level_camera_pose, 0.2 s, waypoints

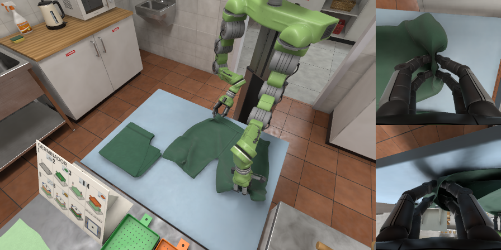R 197 912 827, -47 74 -48, 71 0 -70, 0, tips 18 -8 148, 18 6 148, -18 6 148, -18 -9 148. L 252 845 316, 17 96 -22, -52 -10 -85, 2, tips 18 0 146, 18 -18 146, -18 -18 146, -18 0 145. Base. Camera 1764, 0 77 64, 100 -1 0
R549728457453574452571500430000t500500500i500500500m500500500r500500500 L563711329517596478448490415002t500500500i500500500m500500500r500500500 B500500500

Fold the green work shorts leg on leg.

Rt501533478i500456466m500456466r500544468 L564707330526591468448486416000t500474482i500539478m500540477r500465473
